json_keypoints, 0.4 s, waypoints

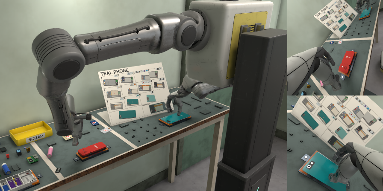R 411 -156 46, -5 0 -100, 100 -4 -5, 47, tips 13 19 134, 25 82 135, 7 82 135, -11 44 71. L 396 444 96, -1 0 -100, -77 64 1, 20, tips 15 -25 122, 17 -76 124, 7 -47 80, -11 -43 71. Base. Camera -518 901 697, 69 -62 -37, -66 -75 2
{"right": {"points": [416.9, -156.4, 166.2, 377.4, -154.7, 48.0, 444.6, -157.4, 44.7], "thumb": [13.4, 19.0, 133.9], "index": [25.3, 82.4, 135.3], "middle": [6.7, 82.5, 135.1], "ring": [-10.6, 43.6, 70.9]}, "left": {"points": [396.6, 444.3, 216.1, 380.3, 457.2, 96.2, 411.4, 431.4, 96.0], "thumb": [15.5, -24.9, 121.8], "index": [17.5, -76.1, 123.5], "middle": [6.6, -46.8, 80.3], "ring": [-11.0, -43.4, 71.4]}, "base": [0.0, 0.0, 0.000]}

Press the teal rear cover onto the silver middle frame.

{"right": {"points": [402.7, -166.9, 170.8, 367.2, -165.8, 51.3, 434.9, -168.4, 50.4], "thumb": [13.0, 19.1, 133.8], "index": [25.5, 82.1, 134.8], "middle": [6.9, 82.0, 134.6], "ring": [-10.6, 43.9, 71.9]}, "left": {"points": [396.7, 444.0, 215.9, 380.3, 457.2, 96.1, 411.5, 431.5, 95.8], "thumb": [15.7, -24.9, 121.8], "index": [17.2, -77.0, 123.2], "middle": [6.3, -47.0, 80.4], "ring": [-11.0, -43.5, 72.0]}, "base": [0.3, 0.3, -0.001]}
